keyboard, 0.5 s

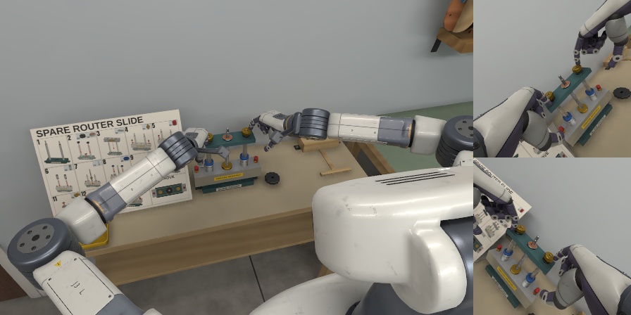R 98 671 773, -23 95 21, -54 -30 78, 42, tips 15 15 124, 16 99 124, 6 44 74, -10 40 66, -22 39 60. L -73 684 713, 10 96 28, -8 29 -95, 36, tips 15 -16 125, 15 -92 125, 7 -43 74, -10 -40 66, -22 -39 60. Base. Camera 890, 2 70 72, 100 -4 0

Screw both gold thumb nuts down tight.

R> a17 r26 w16 k13 e2 j9 x15 index 0 -12 0 middle 1 0 0 ring 0 0 1 little 0 1 0 L> d1 r27 w12 q11 l9 z4 index -2 12 3 B 0 0 0.1
